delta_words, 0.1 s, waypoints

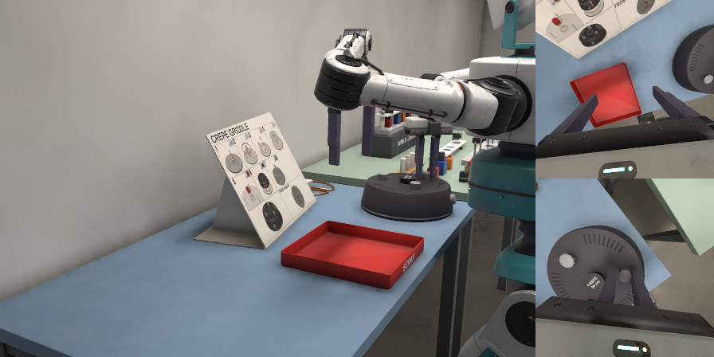R 463 408 1652, 0 100 0, 98 0 17, 29. L 197 286 1342, 0 100 0, 66 0 75, 128. Base. Camera 502, 0 25 97, 100 0 0

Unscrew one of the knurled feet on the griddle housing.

R down 1 ccw 56 close 29 L up 1 away 1 B500500500
